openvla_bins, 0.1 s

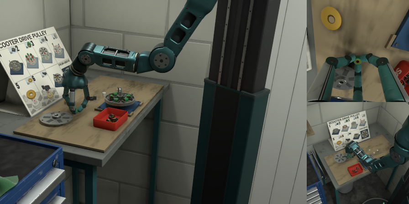R -301 27 1412, -6 93 37, 85 24 -47, 15, tips 0 -16 152, 13 8 152, -14 8 152. Base. Camera 594, 6 -93 -37

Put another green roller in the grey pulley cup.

129 121 124 128 128 128 0 128 128 128 128 128 128 128 128 128 128 128 128
